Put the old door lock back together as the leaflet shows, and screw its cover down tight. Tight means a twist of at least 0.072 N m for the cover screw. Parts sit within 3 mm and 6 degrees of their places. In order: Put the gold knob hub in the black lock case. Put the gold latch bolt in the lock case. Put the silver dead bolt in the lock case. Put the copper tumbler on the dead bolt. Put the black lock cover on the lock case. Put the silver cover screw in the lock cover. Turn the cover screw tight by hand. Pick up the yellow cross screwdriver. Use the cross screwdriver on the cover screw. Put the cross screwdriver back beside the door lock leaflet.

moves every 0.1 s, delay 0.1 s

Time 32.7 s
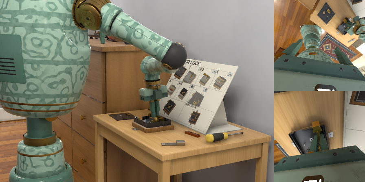C511 R522608651509600504588490547007e533536580 L453534683508598482576482437110e393515725

R500503500497500504500
R499504501498500503500
R500504500
R500503499
hold
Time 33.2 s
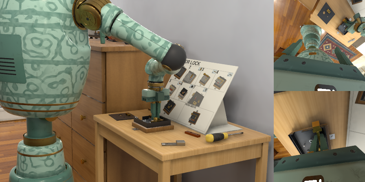C511 R523611651501600500588499547007e533538582 L453534683508598482576482437110e393515725

hold
R500500500500500500510
R500500500500500500505
hold
hold
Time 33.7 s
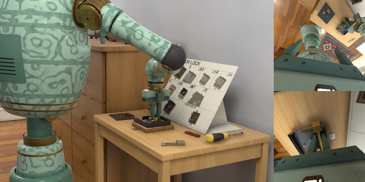C511 R522611651501600500588499547012e533538582 L453534683508598482576482437110e393515725

hold
hold
R499490500
R500480499
R501472497
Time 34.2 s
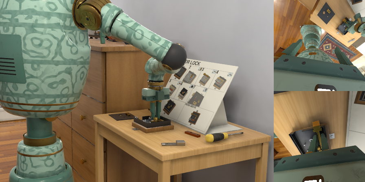C511 R523607651501600500588499547012e534535582 L453534683508598482576482437110e393515725

R501469493500501500511
R505476483500503500500
R508486473500505501521
R510494461500507501500
R513498452500509500511
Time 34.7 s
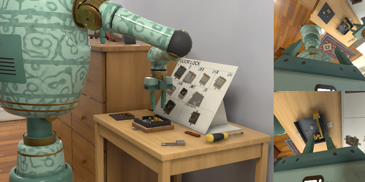C511 R526597639501600500591499541035e537521571 L453534683508598482576482437110e393515725

R515499448500509500500
R515499447500509500510
R514500447499509501500
R515500448500509501500
R515499448500509500500
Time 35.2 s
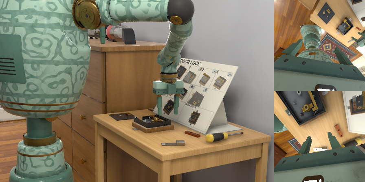C511 R534597611501600500597499524056e534492558 L453534683508598482576482437110e393515725

R514499448500509500500
R513501452500508500500
R512504457500507500500e492483495
R509511467500506500500
R506517479500504500500
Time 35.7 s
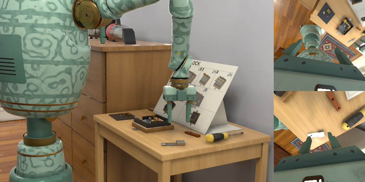C511 R541599587501600500599499510056e530480556 L453534683508598482576482437110e393515725

R503518489
R501515496
R499509499
R499504500
hold
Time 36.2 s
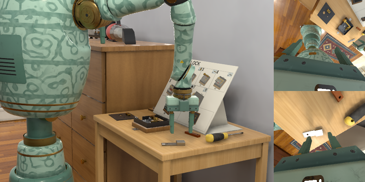C511 R542606584501600500600499509056e532485556 L453534683508598482576482437110e394515725

R500501500
hold
hold
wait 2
R499506500500501500495
R499512500500501500490
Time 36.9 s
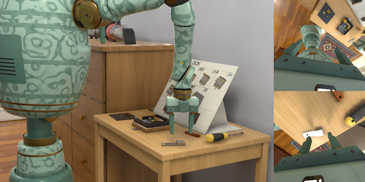C511 R542606584501600500600499509053e532486556 L453534683508598482576482437110e394515725

R499516500
R499517500500501500494
R499513499
R499508499
R500504500
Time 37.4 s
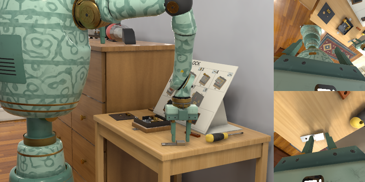C511 R542614584500600500600500507040e533492557 L453534683508598482576482437110e394515725

R500501500
hold
hold
hold
R500499500500500500460
hold
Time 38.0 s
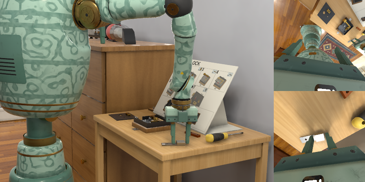C511 R542615584501600500600499507040e534494557 L453534683508598482576482437110e394515725

hold
hold
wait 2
R500491500
R500481500500499500500
R499470502499496500500
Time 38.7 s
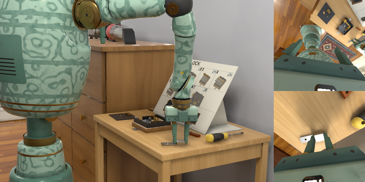C511 R542612584501600500600499508029e533490556 L453534683508598482576482437110e394515725

R496463505499492500500
R493467512499485500500
R488477521499478500500
R483487531499471500500
R479494539499466500500
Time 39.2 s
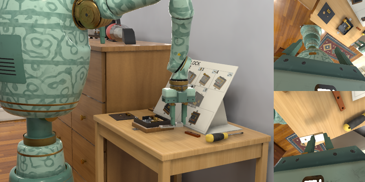C511 R538597591502600498594499535029e531480557 L453534683508598482576482437110e394515725

R476499543499464500500
R475500545499463499500
R476499545499463499500
R477499545499463498500
R476500545499463498500
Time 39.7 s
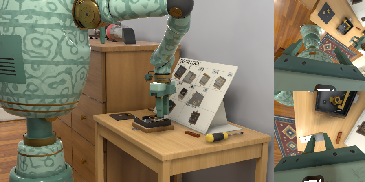C511 R525596615504600497550500587029e536502560 L453534683508598482576482437110e394515725

R476500546500463498500e501560520
R476499546500463498500
R476499546500463498500
R477500543500465498500
R480502538501469498500
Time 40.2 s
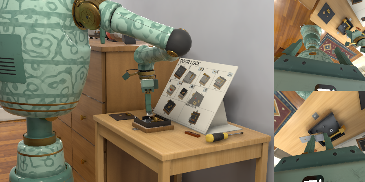C511 R512597640509600501481501598029e534532576 L453534683508598482576482437110e393515725

R484508528501477499500
R489514518501486499500
R494515509501494500500
R498513503
R499508500500500500500
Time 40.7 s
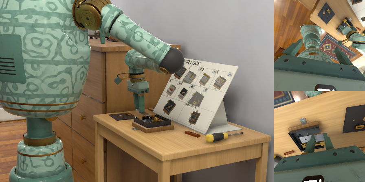C511 R506603651509599505453500588029e531541584 L453534683508598482576482437110e393515725

R500504499
hold
hold
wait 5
R500500500
R499502500501500499500
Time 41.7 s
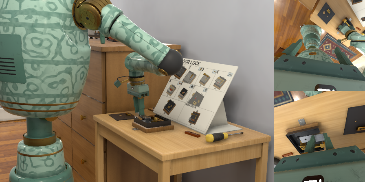C511 R506605651509599504453501588029e531542584 L453534683508598482576482437110e393515725

R499503500
R499503500
R499503499
R499502499
R499501499499501500500
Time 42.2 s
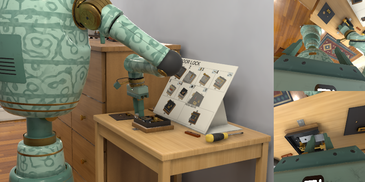C511 R505606651510599505453500588029e530543583 L453534683508598482576482437110e393515725

R499501500499501502500
R499502500498500504500
R500502500498500505500
R500503500498500505500
R500504500498500503500
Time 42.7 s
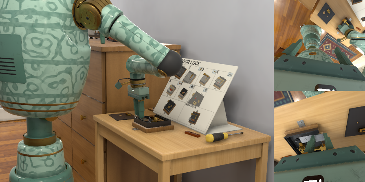C511 R505608651505600502453500588029e530543584 L453534683508598482576482437110e393515725

R500504500499500502500
R500504500
R500503499
hold
hold
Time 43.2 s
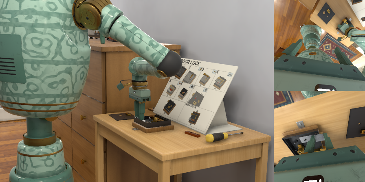C511 R505610651502600501453500588029e530543584 L453534683508598482576482437110e393515725

R500499500
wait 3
R499500500500500500510
R500500500500500500507
hold
R500499499
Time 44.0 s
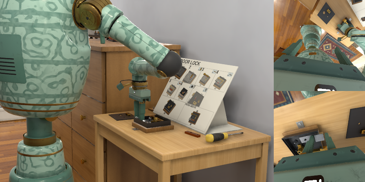C511 R505610651502600501453500588036e530543584 L453534683508598482576482437110e393515725

hold
hold
R500492500
R500483500
R502475498499503500500
R505472496499506500503
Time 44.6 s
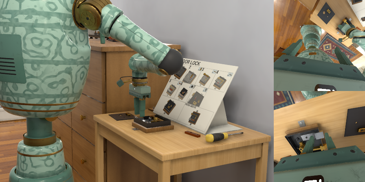C511 R506603651502600500455501589036e532540584 L453534683508598482576482437110e393515725

R512477491500511500500
R520485485500517500500
R529493478500524501500
R536498473500529501500
R540500471500531500500
